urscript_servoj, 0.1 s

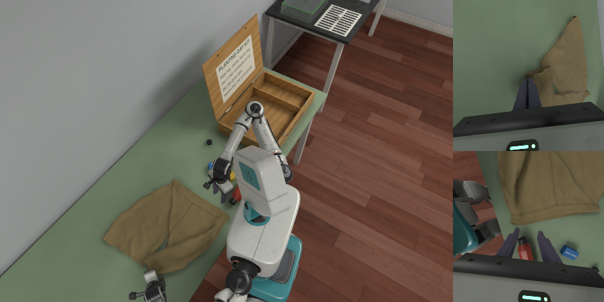R joints 115 49 -106 139 -79 78 29, 295 -159 150, 4 3 -100, 85 -53 2, 50. L joints 93 81 -118 121 -100 34 85, 435 268 34, 39 -40 -83, 58 -59 56, 3. Torso joints 344. Base. Camera -30 551 1621, 22 -54 -81, -92 -38 0
servoj([2.0075, 0.8498, -1.8476, 2.4312, -1.3759, 1.3656, 0.5097]) # right
rq_move(155) # right
servoj([1.6212, 1.4156, -2.0572, 2.1134, -1.7397, 0.6018, 1.4776]) # left
rq_move(249) # left
set_torso([0.344])
set_base([0.000, 0.000, 0.0000])

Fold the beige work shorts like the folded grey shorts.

servoj([1.9675, 0.7848, -1.8492, 2.4603, -1.4050, 1.3332, 0.5286]) # right
servoj([1.6211, 1.4160, -2.0572, 2.1131, -1.7386, 0.6009, 1.4761]) # left
rq_move(255) # left
set_base([0.000, 0.000, 0.0003])
